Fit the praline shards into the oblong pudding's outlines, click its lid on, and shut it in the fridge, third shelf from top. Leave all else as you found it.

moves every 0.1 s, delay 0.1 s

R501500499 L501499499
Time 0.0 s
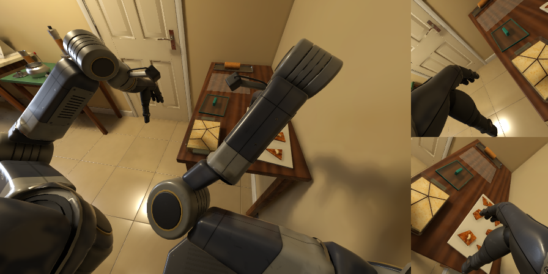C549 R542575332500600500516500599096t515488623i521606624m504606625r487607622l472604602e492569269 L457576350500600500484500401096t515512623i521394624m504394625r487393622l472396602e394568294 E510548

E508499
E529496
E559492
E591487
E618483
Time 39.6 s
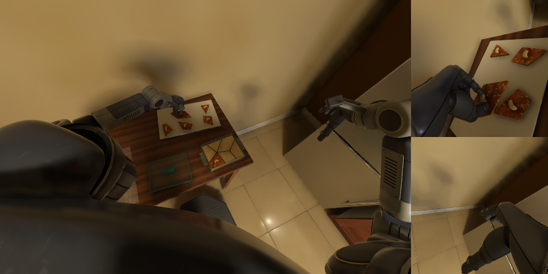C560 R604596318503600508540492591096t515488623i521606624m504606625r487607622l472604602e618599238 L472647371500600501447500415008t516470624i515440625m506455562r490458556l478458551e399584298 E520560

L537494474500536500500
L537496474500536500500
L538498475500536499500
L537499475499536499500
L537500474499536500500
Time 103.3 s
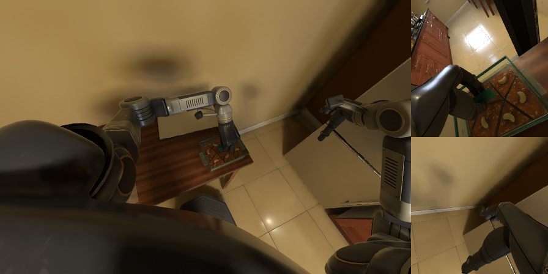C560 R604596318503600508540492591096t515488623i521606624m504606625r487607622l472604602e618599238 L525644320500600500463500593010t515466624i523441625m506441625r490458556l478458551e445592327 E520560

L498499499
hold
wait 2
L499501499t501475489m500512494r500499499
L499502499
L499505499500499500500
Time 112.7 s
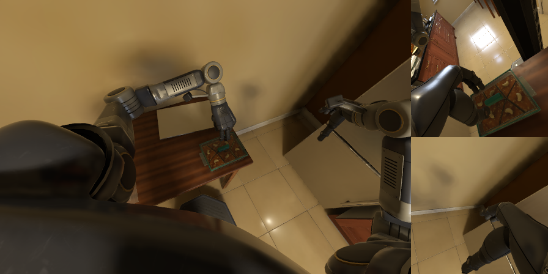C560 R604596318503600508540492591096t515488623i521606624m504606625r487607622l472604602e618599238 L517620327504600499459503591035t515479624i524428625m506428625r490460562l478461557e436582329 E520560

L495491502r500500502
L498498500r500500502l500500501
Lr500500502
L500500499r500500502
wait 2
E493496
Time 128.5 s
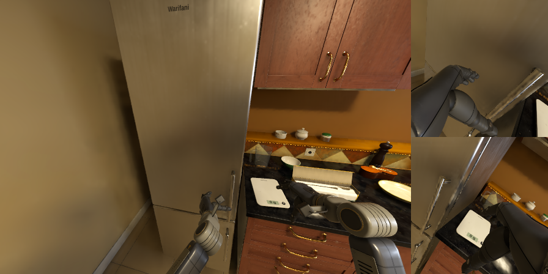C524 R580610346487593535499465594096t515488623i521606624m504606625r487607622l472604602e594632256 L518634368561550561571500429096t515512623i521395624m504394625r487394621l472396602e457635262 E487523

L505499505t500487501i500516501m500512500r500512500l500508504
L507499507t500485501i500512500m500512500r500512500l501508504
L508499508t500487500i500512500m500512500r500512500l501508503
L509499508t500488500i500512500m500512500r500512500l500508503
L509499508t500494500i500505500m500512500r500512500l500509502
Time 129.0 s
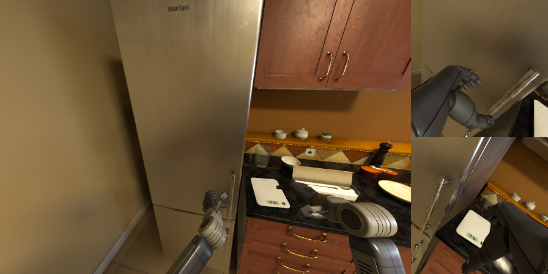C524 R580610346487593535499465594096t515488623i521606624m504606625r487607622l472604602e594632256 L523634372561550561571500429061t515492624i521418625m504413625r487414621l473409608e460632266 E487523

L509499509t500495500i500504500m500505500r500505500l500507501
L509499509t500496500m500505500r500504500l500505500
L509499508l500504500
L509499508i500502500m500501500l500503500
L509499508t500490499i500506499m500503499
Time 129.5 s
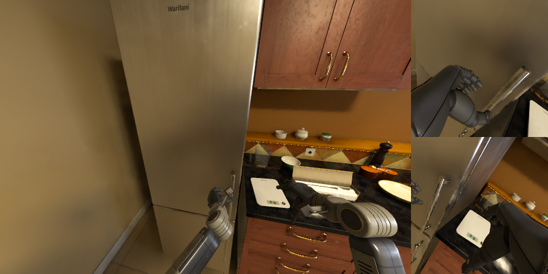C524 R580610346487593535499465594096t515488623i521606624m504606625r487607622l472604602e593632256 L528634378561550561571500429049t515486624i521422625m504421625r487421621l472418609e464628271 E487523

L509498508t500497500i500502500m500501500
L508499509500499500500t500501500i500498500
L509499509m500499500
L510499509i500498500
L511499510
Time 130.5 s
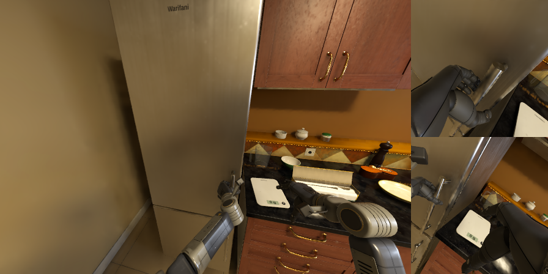C524 R580610346487593535499465594096t515488623i521606624m504606625r487607622l472604602e593632256 L540633390561550562571500430048t515484624i521422625m504422625r487421621l472419609e476613281 E487523

hold
L499498499
Lt500496500i500504500m500504500r500504500l500503500
Lt500495500i500505500r500505500l500504500
Lt500495500i500505500m500504500r500505500l500504500
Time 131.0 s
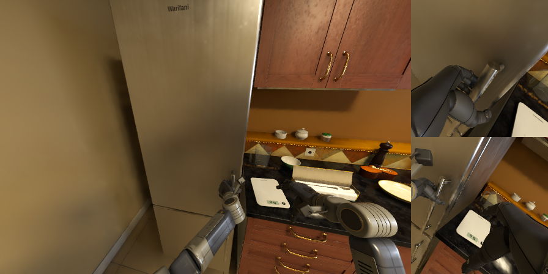C524 R580610346487593535499465594096t515488623i521606624m504606625r487607622l472604602e593632256 L541633390561550562571500430042t515482624i521425625m504425625r487424622l472421609e477612281 E487523

Lt500496500i500505500m500504500r500505500l500504500
Lt500496500i500504500m500504500r500505500l500504500
Lt500496500i500505500m500504500r500505500l500504500
Lt500496500i500505500m500504500r500505500l500504500
Lt500496500i500505500m500504500r500505500l500505500
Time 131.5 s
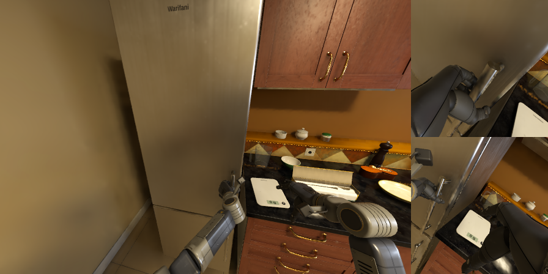C524 R580610346487593535499465594096t515488623i521606624m504606625r487607622l472604602e593632256 L541633390561550562571500430029t515476624i521432625m504431625r487432622l472428609e477612281 E487523

Lt500496500i500505500m500504500r500505500l500505500
Lt500496500i500505500m500504500r500499500l500505500
Lt500496500i500505500m500504500r500499500l500506500
Lt500496500i500505500m500504500l500506500
Lt500496500i500505500m500504500l500506500
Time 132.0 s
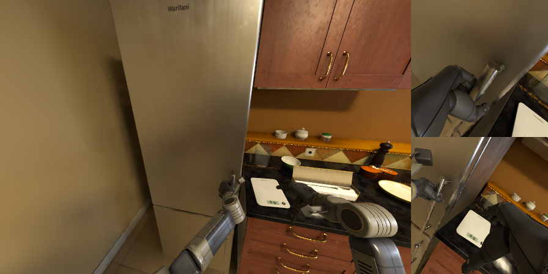C524 R580610346487593535499465594096t515488623i521606624m504606625r487607622l472604602e593632256 L541633390561550562571500430016t515470624i521440625m504437625r487432622l472436609e477612281 E487523

Lt500496500i500505500m500504500l500506500
Lt499496500i500505500m500504500l500506500
Lt499496500i500501500m500505500l501506500
Lt500495500m500505500l501505500
Lt500495500m500505500
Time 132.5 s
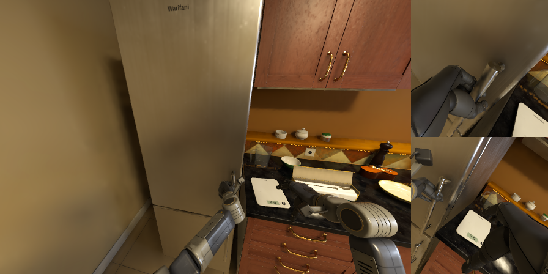C524 R580610346487593535499465594096t515488623i521606624m504606625r487607622l472604602e594632256 L540633390561550561571500430006t515464624i521444626m504443626r487432622l472444610e477612281 E487523

Lt500495500m500500499
Lt500495500m500499499
Lt501494498i500504499m500504499r500502499l501502499
Lt502482492i499511496m500509497r500504499l501503499
Lt504471485i499517493m500512495r500505499l502504498
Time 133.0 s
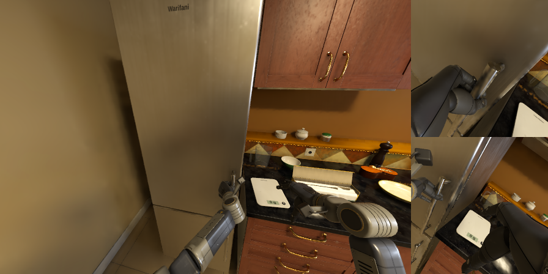C524 R580610346487593535499465594096t515488623i521606624m504606625r487607622l472604602e593632256 L540633390560551561571500430000t515458624i521445625m504444626r487433621l471445610e477612281 E487523

L500499498t504470484i499518492m500512494
Lt504472485i499516493r501505499l503505498
Lm501510495l503504499
L499499497500500498500
Li501516493r500505499l505504499
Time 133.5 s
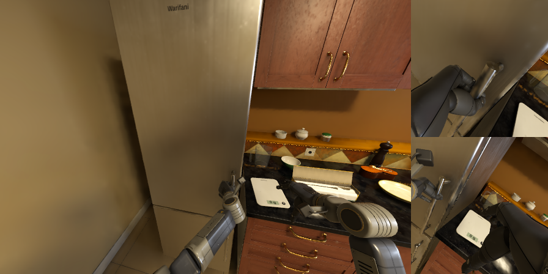C524 R580610346487593535499465594096t515488623i521606624m504606625r487607622l472604602e593632255 L540633390560551562571501430000t514456623i518447625m503446625r488435622l470445610e477612281 E487523

hold
hold
L499500496
L498500494500500498500
L497500490500501498500
L495500487499502498500t505474486i502517492r500506498l506505498
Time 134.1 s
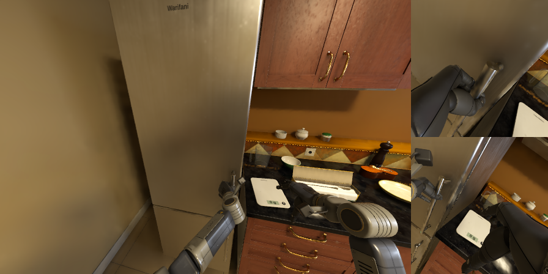C524 R580610346487593535499465594096t515488623i521606624m504606625r487607622l472604602e593632255 L540633390561551561570502429000t514456622i517446625m503446625r487435622l470444610e477612280 E487523

L493500482499502498500t505472485i503517493m501509495l503503499
L491499477499502498500
L489498472499503499500i492512495r501506498
L487498468500504500500
L485498467500505499500
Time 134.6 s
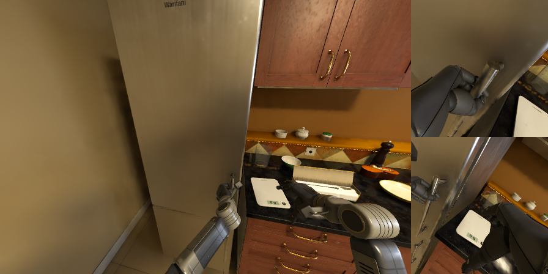C524 R580610345487593535499465594096t515488623i521606624m504606625r487607622l472604602e593632255 L537633380565552556565501424000t514455622i523447624m503446625r487434622l469444610e468623274 E487523

L485500470499506499500t506474486i497515493m501508496l505504499
L483501470499507499500e475521480
L479501466499509499500i499516492l507505498
L473501459499510499500i501518492m501506497r500505499
L468500455499511499500i499515493l505504498
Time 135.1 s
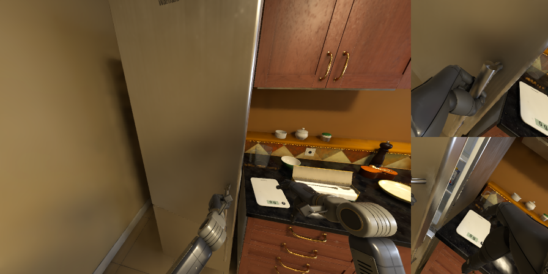C524 R580610346487593534499465594096t515488623i521606624m504606625r487607622l472604602e593632255 L528634363571553546554501416000t515454622i524449624m504447625r488435622l469444610e457633265 E487523

L464499453499512499500i495510496
L462500454499512500500i496511495
L460500457499512500500
L458500460499512500500i497514493r500506498l506504499
L456500462499512500500i498515493
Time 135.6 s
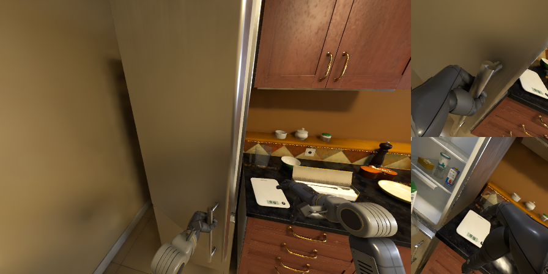C524 R580610346487593535499465594096t515488623i521606624m504606625r487607622l472604602e594632256 L507634336579555527532501405000t514454621i521448624m505448625r487435622l469443610e446644234 E487523

L454500463499512500500m500507496l505503499
L452500465499512500500
L451500467499512501500i497512494
L449500469499512501500i496510495
L447500471499512501500
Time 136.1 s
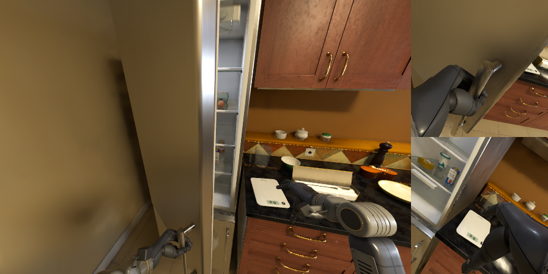C524 R580610346487593535499465594096t515488623i521606624m504606625r487607622l472604602e594632256 L483634316582557509510501401000t514453621i523448624m505448624r487434622l469443610e452645218 E487523

L446500474499512501500t506476487i497512494
L444500476499512501500i499515493r500505498l504503499
L442500479499510500500
L441500482499506500500t506477488i498513494l503503499
L440499484499501499500i495502499l504503499
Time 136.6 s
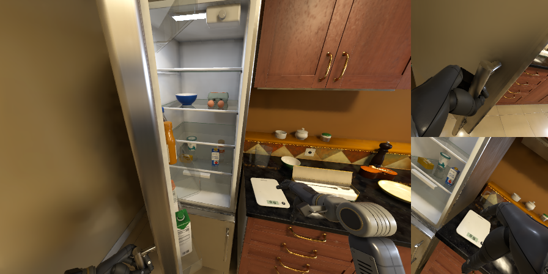C524 R580610346487593535499465594096t515488623i521606624m504606625r487607622l472604602e594632256 L454634303581558494491501400000t515453621i526451623m505448624r487435622l470443610e448645227 E487523

L439499487499496498500l504504499
L438500491498492498500i497509496l504504499
L438500493498490498500i498513494r500504499
L438500496499489497500i498513494l503505498
L438500499499489497500i497511495e468493512
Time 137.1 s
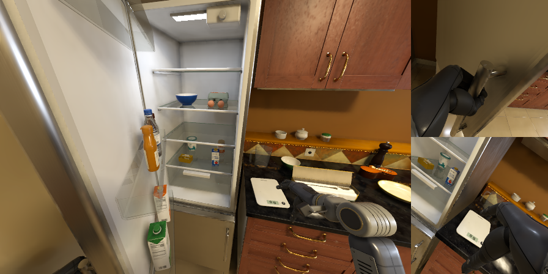C523 R580610346487593535499465594096t515488623i521606624m504606625r487607622l472604602e594632257 L422634297583555505505502400000t515453621i523449624m504449624r486435622l469442610e437643236 E487523

L439500502498489497500i497509496r500504499e463491506
L439500504498488497500i497510496e461489499
L439500507499488497500i498513494l505505499e463487500
L440500509499487496500t506478489e467486504
L442500512499484496500
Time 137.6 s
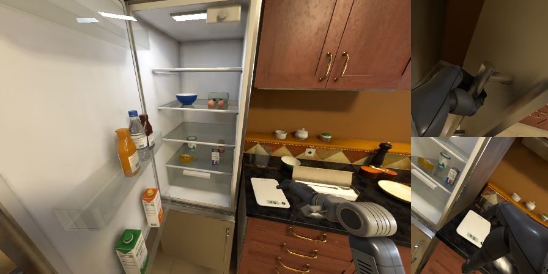C523 R580610346487593535499465594096t515488623i521606624m504606625r487607622l472604602e594632257 L389633300583551523526502403000t514453621i521448624m504449624r486435622l468439610e418637237 E487523

L444500514499482497500r500503499l505508498
L445500516500480497500
L447500517500480496500
L450500518500481497500
L453500519500481497500t507478489l503510497
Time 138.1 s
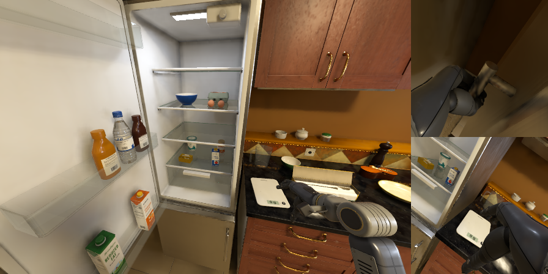C524 R580610346487593535499465594096t515488623i521606624m504606625r487607622l472604602e594632256 L359633311572547551557502418000t514453621i521448624m504449624r486437622l470437611e407630241 E487523

L457500518500482497500
L461500517500484497500
L465500516500485498500
L469500515500487498500
L473500513500488498500t507479489
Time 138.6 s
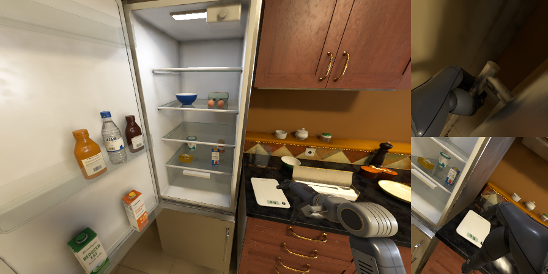C524 R580610346487593535499465594096t515488623i521606624m504606625r487607622l472604602e594632256 L339633322557544569577502436000t514453621i521448624m504449624r486437622l470437610e401624246 E487523

L476500511500489498500l502511497
L480500509500491497500
L483500508500492498500r500501500
L487500505500494498500
L491500502500496498500t506478489
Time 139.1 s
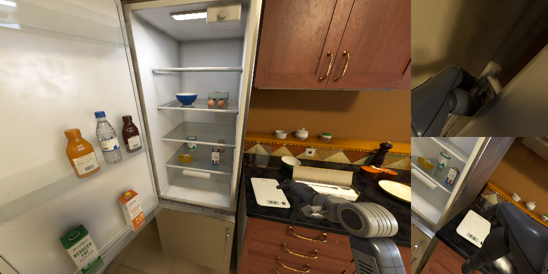C524 R580610346487593535499465594096t515488623i521606624m504606625r487607622l472604602e594632256 L329633329547542577585502447000t514454621i521448624m504450624r486437622l469438610e399620249 E487523

hold
L497500498499498498500l502509498
hold
hold
L499499498500499499500t504483493i499510496m500504498l503506499
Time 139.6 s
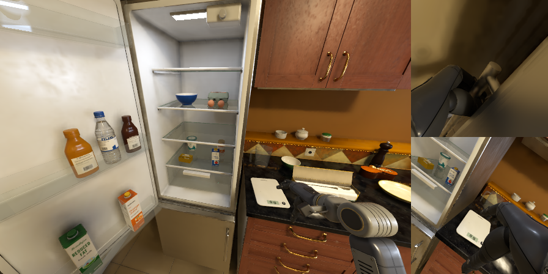C524 R580610346487593535499465594096t515488623i521606624m504606625r487607622l472604602e594632256 L328633330546543578586501449000t514454621i521448624m504450624r486437622l468438610e399620249 E487523

L498499498t501494498i500504499m500501499r500501500l501502500
L497499495500500499500t500501500i500499500m500499500r500499500l500499500
R499500499 L495499491t500502500i499498500m500498500r500498500l500498500
R495501499 L491498483t500503500i499498500m500497500r500496500l499496500
R489502500501500500500 L487498475t499502499i500497499m500497499r500496500l500495499
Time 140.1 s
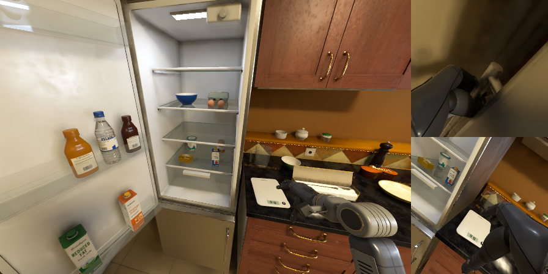C524 R579610346487593534499465594096t515488623i521606624m504606625r487607622l472604602e593632255 L327633327547543577585501448002t515461623i522444625m504443626r486434622l468436610e398619248 E487523

R480505501502499499500 L482497468t499512500i500488499m500489499r501489499l500490499
R470508503502499498500 L479496463t498519500i500479499m500484498r501485499l504488499
R462511505502499498500 L483497464499500502500t499519499i499481499m500482498r501490499l503489499
R458515507503499498500 L492499471495502504500t500504501i499497501m500497500r501503500l503501500
R458517510503499498500 L503498475489504506500t501503500i499498500m500497500r501499500l501496500
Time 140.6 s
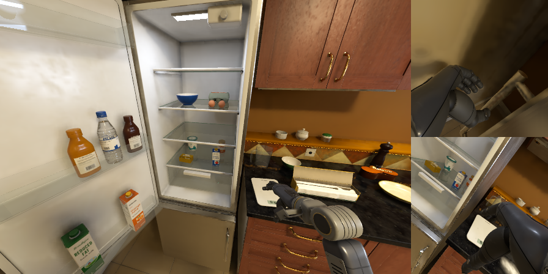C523 R563616350489592538497461592096t515488623i521606624m504606625r487607622l472604602e584638258 L320632312545546576585502448047t514484624i521422625m504423624r487421621l471423609e394616243 E487523

R459516510502498498500e480508501 L513497477484505509500t501508501i500493501m500491501r500491500l501491500
R459516508502498498500e483506501 L520498478480505513500i500490500r500491500l501490500
R459516507503499498500e482506501 L525498478477506515500l501495500e510515486
R458515508503499498500 L527499478476507515500l500498500
R458515508503499498500 L528499479476508515500l500498500
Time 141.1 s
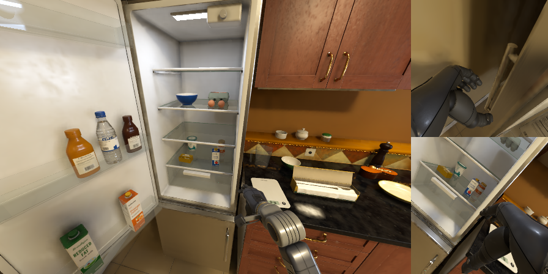C524 R538625355492590542492458590096t515488623i521606624m504606625r487607622l472604602e574642259 L329633298536581546580499440062t515492625i521415625m504415625r487414622l473413609e398623236 E487523

R459516508503499498500 L528500480475508516500
R460515508503498499500 L528500480475507516500
R464513507503498499500 L529500480475507515500
R470511506502499499500 L529501480475507515500
R479507504501500499500e502497515 L529502480475507515500
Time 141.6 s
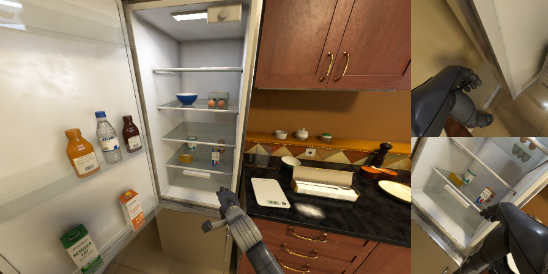C524 R517633359493589546489454588096t515488623i521606624m504606625r487607622l472604602e570642265 L343635285511599499573491432063t515492625i521415625m504415625r487414622l473412609e404629231 E487523

R488504502501500499500e502497510 L529503480475507515500
R496502500e501499504 L528503480474507515500
R500500499 L529504480475507515500
L530504483478508514500
L531503489482507512500
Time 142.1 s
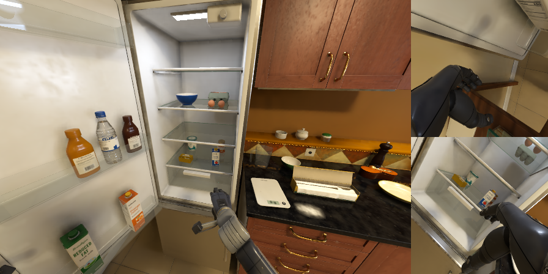C524 R513634360494588547488453588096t515488623i521606624m504606625r487607622l472604602e570641267 L358636273480587455568479429063t515492625i521415625m504415625r487414622l473412609e414635227 E487523

L533502501489507509500
L536500513498507505500
L539498525507507501500e512505503
L541498534513508498500e509504505
L541497537515508496500e510504507
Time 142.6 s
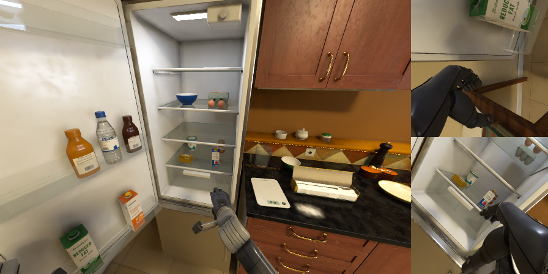C524 R513634360494588547488453588096t515488623i521606624m504606625r487607622l472604602e570641267 L378636283466585460559486420063t515492625i521415625m504415625r487414622l473412609e422640228 E487523

L541497538516508496500e510503507
L542497539517508496500
L542497539518508495500
L541497539518508495500
L541498539517507496500
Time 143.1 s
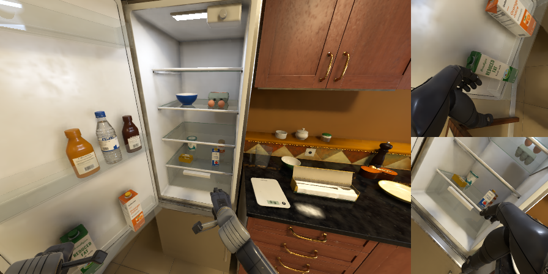C524 R513634360494588547488453588096t515488623i521606624m504606625r487607622l472604602e570641267 L401635307470595495546509412063t515492625i521415625m504415625r487414622l473412609e429642230 E487523

L541498539517507496500
L541498538517508496500
L540498538517508496500e508502498
R500500499 L540499538517508496500e506501498
L535499533515507497500e505501500
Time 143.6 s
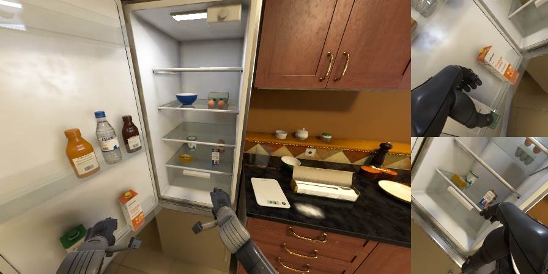C524 R513634360494588547488453588096t515488623i521606624m504606625r487607622l472604602e570641267 L423634330479593529534535413063t515492625i521415625m504414625r487414622l473412609e434643231 E487523

L529499527513506497500e503501501
L520499520510504498500
L512499512506502499500
L506499505503501499500
hold
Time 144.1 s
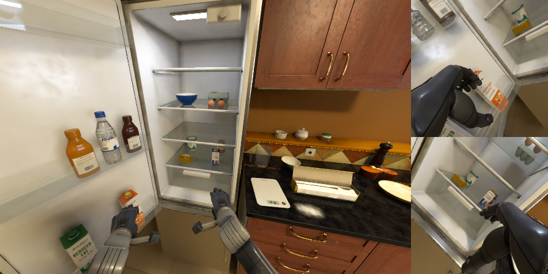C524 R513634360494588547488453588096t515488623i521606624m504606625r487607622l472604602e570641267 L434634341484588544530547417063t515492625i521415625m504414625r487414622l473412609e435643232 E487523

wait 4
R500500499
hold
hold
hold
R500497499 L500497499
R500490499e501491501 L500491499e500491500
R500483499e500482499 L500483499e501482499
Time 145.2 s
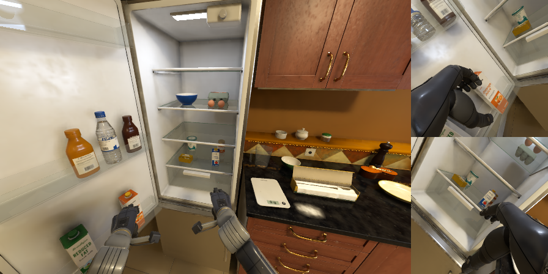C524 R513634360494588546488453588096t515488623i521606624m504606625r487607622l472604602e570640268 L434633341485588544530547417063t515492625i521415625m504414625r487414622l473412609e435642232 E487523

R500479499e500479498 L501480498e501478499
R500482498e500481499 L501482498e500481499
R500488499e500487500 L500487499e500487500
Re500495501
hold
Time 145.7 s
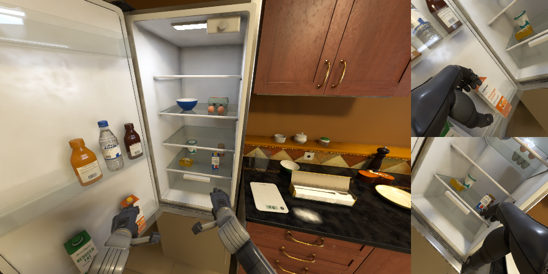C524 R513634360494588547488453588096t515488623i521606624m504606625r487607622l472604602e570641267 L434634341485588544530547417063t515492625i521415625m504414625r487414622l473412609e435643231 E487523

hold
hold
hold
B500500501
B498501506
B496501515
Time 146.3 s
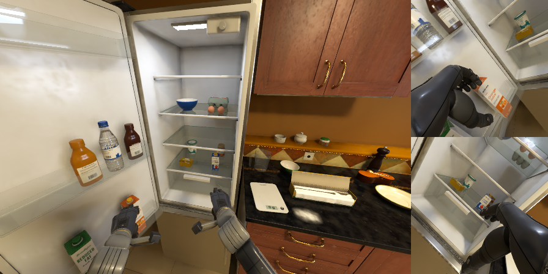C524 R513634360494588547488453588096t515488623i521606624m504606625r487607622l472604602e569641267 L434634341485588544530547417063t515492625i521415625m504414625r487414622l473412609e435643231 E487523

B493502524
B491502532
B488502539
B486502546
B484503553
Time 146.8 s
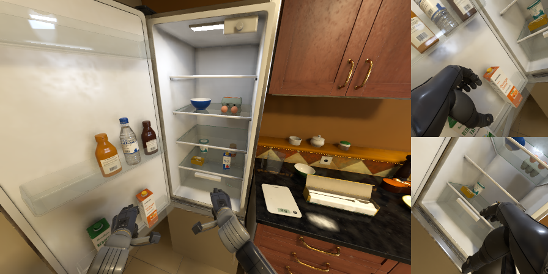C524 R513634360494588546488453588096t515488623i521606624m504606625r487607622l472604602e569641267 L434634341485588544530547417063t515492625i521415625m504414625r487414622l473412609e435643228 E487523

B483503559
B482503565
B480504570
B479504573
B478504576
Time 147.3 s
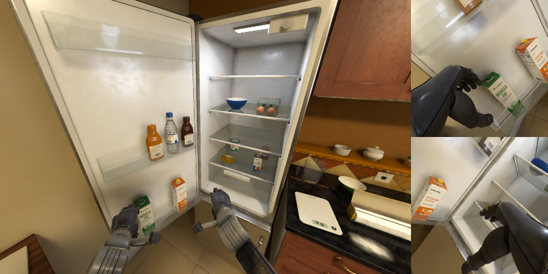C524 R513634360494588546488453588096t515488623i521606624m504606625r487607622l472604602e568641267 L434634341485588544530547417063t515492625i521415625m504414625r487414622l473412609e435643227 E487523

B477503578
B477503580
B477504580
B477504579
B477504577
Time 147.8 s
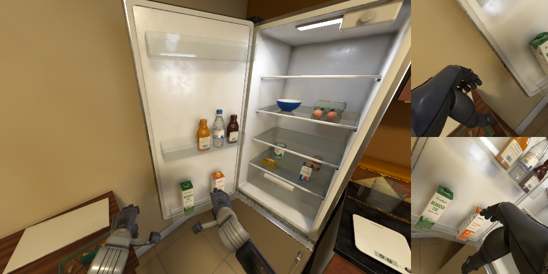C524 R513634360494588546488453588096t515488623i521606624m504606625r487607622l472604602e568641268 L434634341485588544530547417063t515492625i521415625m504414625r487414622l473412609e435643228 E487523

B478504575
B479503572
B481503567
B482503562
B484503557
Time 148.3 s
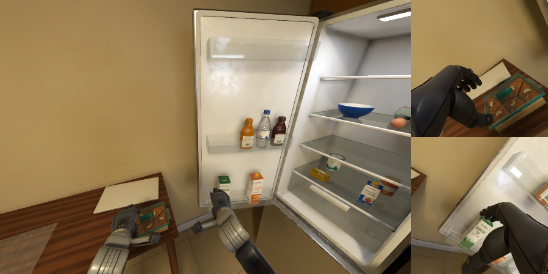C523 R513634360494588547488453588096t515488623i521606624m504606625r487607622l472604602e569641268 L434634341485588545530547417063t515492625i521415625m504414625r487414622l473412609e435643229 E487523

B486503550
B488503543
B489502536
B492501528
B494501519
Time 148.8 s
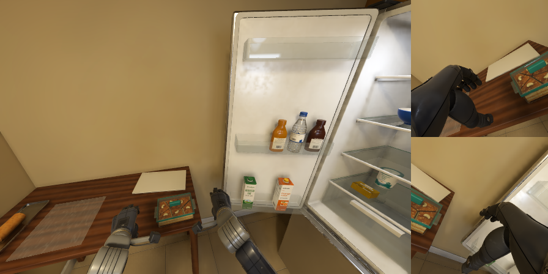C524 R513634360494588547488453588096t515488623i521606624m504606625r487607622l472604602e570641268 L434634341485588544530547417063t515492625i521415625m504414625r487414622l473412609e435643231 E487523

B497501510
hold
hold
hold
hold
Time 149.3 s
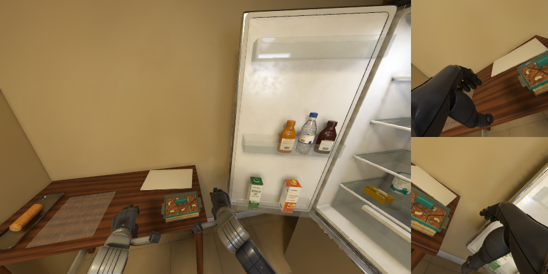C524 R513634360494588546488453588096t515488623i521606624m504606625r487607622l472604602e570641267 L434634341485588544530547417063t515492625i521415625m504414625r487414622l473412609e435643231 E487523

hold
hold
hold
hold
E503506
